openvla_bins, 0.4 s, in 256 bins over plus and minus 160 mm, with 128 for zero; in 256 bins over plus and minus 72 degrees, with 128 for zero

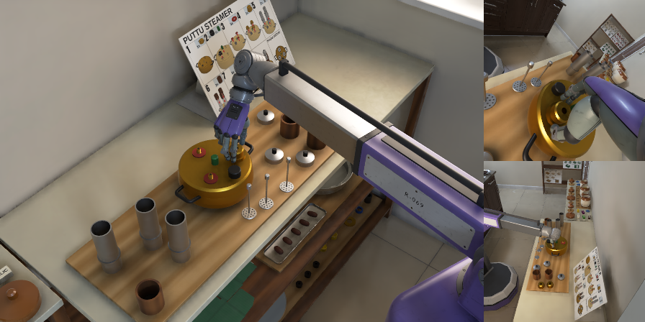R -15 -32 1469, 0 70 72, -44 64 -63, 53, tips 15 14 122, 23 82 123, 6 81 123, -9 32 78, -18 32 70. Base. Camera 1148, -1 -70 -71

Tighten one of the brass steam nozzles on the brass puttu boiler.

128 130 130 127 110 110 83 128 136 128 128 119 128 128 121 128 128 128 128 128 128 128 128 128 128
